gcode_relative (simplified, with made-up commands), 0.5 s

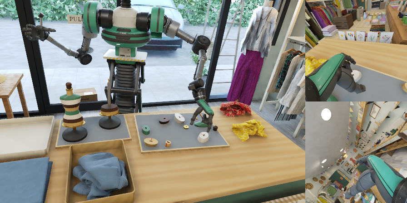R 383 -350 476, 54 83 17, 80 -56 22, 96, tips 15 -12 123, 21 106 124, 4 106 125, -13 107 122, -28 104 102. L 531 476 91, 38 -25 -89, -56 -83 0, 52, tips 15 0 125, 15 -92 126, 6 -44 74, -10 -41 66, -21 -39 59. Base. Camera 1429 239 697, -88 -2 -48, -6 100 7

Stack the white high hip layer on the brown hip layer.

T2 G91 G1 X-4.8 Y30.0 Z-19.3 A-0.2 B0.1 C2.4 S52.4
